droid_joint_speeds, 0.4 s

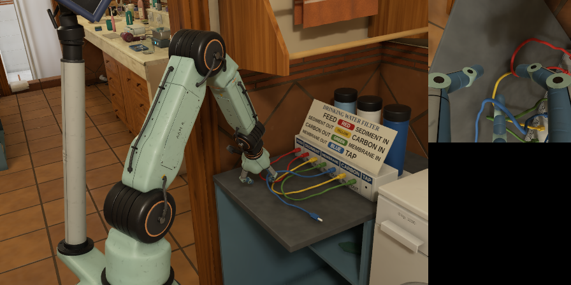R joints -9 20 119 93 10 -65, 507 136 790, 46 28 -84, 87 -35 36, 52, tips 0 -34 147, 30 17 147, -30 17 147. Torso joints 137. Base. Camera -432 -716 1487, 60 69 -41, 73 -68 -7

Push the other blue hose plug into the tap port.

[-0.45, 0.08, -0.05, -0.08, -0.96, 0.16, 0.63, 0.000, 0.000, 0.000, 0.000, 0.000, 0.000, 0.000, 0.000, 0.000, 0.000, 0.000, 0.000, 0.000]
